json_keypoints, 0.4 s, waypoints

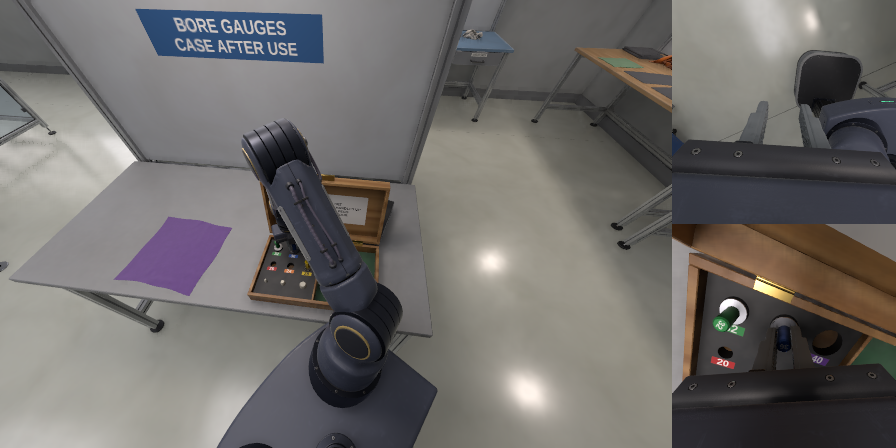R 443 -335 56, 0 0 -100, -52 -85 0, 16. L 240 363 353, 0 0 -100, -1 -100 0, 36. Base. Head -51 51. Camera 20 -59 789, 39 -48 -78, -78 -63 0
{"right": {"points": [443.2, -334.8, 175.7, 452.7, -319.4, 55.7, 434.2, -349.7, 55.6]}, "left": {"points": [240.5, 363.1, 473.1, 240.3, 334.8, 353.1, 240.6, 391.2, 353.1]}, "base": [0.0, 0.0, 0.000], "head": [-0.889, 0.896]}

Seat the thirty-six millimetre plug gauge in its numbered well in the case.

{"right": {"points": [443.2, -335.3, 175.6, 456.1, -314.0, 55.5, 429.4, -356.9, 55.7]}, "left": {"points": [240.6, 362.1, 473.3, 240.4, 333.8, 353.4, 240.4, 390.3, 353.3]}, "base": [0.5, -0.2, 0.000], "head": [-0.879, 0.894]}
